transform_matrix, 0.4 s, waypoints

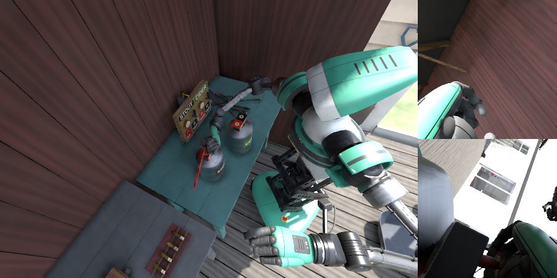R 537 -138 1044, 91 38 -19, -37 93 5, 2, tips 14 35 105, 18 58 108, 7 45 62, -10 43 56, -22 42 50. L 494 337 1340, 78 -27 -56, -53 19 -83, 14, tips 17 -27 106, 17 -68 107, 7 -44 74, -10 -40 66, -22 -39 59. Base. Camera 552 411 1898, -6 -58 -81, -96 26 -11
right matrix: -0.196 -0.375 0.906 0.537 -0.029 0.926 0.376 -0.138 -0.980 0.048 -0.193 1.044; gripper: 0.002; thumb: 0.014 0.035 0.105; index: 0.018 0.058 0.108; middle: 0.007 0.045 0.062; ring: -0.010 0.043 0.056; little: -0.022 0.042 0.050
left matrix: -0.330 -0.532 0.780 0.494 -0.944 0.191 -0.269 0.337 -0.006 -0.825 -0.565 1.340; gripper: 0.014; thumb: 0.017 -0.027 0.106; index: 0.017 -0.068 0.107; middle: 0.007 -0.044 0.074; ring: -0.010 -0.040 0.066; little: -0.022 -0.039 0.059
base: 0.000 0.000 0.000

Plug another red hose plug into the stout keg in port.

right matrix: -0.201 -0.375 0.905 0.539 -0.032 0.926 0.377 -0.141 -0.979 0.047 -0.199 1.033; gripper: 0.000; thumb: 0.020 0.056 0.092; index: 0.023 0.034 0.091
left matrix: -0.330 -0.533 0.779 0.497 -0.944 0.192 -0.268 0.336 -0.006 -0.824 -0.567 1.339; thumb: 0.017 -0.026 0.106; middle: 0.006 -0.044 0.074; ring: -0.010 -0.041 0.066; little: -0.021 -0.039 0.059
